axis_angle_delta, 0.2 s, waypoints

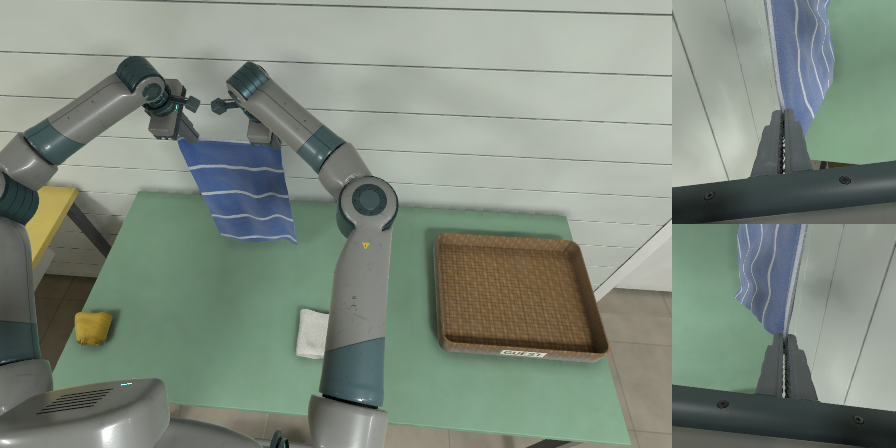R 805 -9 485, 37 0 -93, 93 0 37, 4. L 808 210 486, 38 -1 -93, -93 0 -38, 3. Base. Camera 40 -259 1228, 58 8 -81, 11 -99 -2

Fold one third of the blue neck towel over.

right position: -0.5 0.0 -0.5; rotation: -0.11 -0.68 -0.72 0.2; gripper: 0.0
left position: -0.6 0.1 -0.5; rotation: 0.55 0.50 0.67 0.2; gripper: 0.0
base: 0.0 0.0 0.0
